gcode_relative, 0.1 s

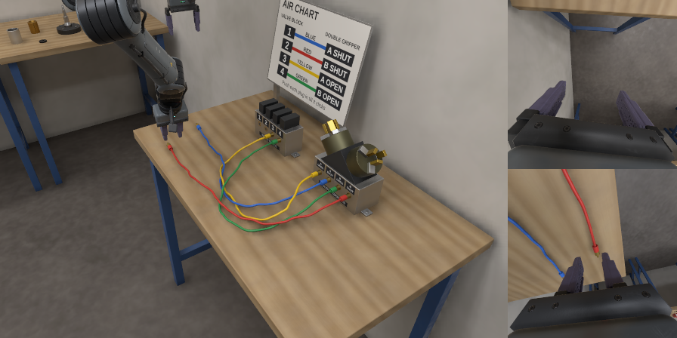R 77 -242 75, 0 34 -94, -100 0 0, 36. L 258 190 252, 0 0 -100, -100 -1 0, 94. Base. Camera -106 -1330 747, 31 73 -61, 92 -40 -1

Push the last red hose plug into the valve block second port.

T1 G91 G1 X-1.9 Y0.5 Z-2.1 A-0.1 B-0.1 C0.8 S35.8
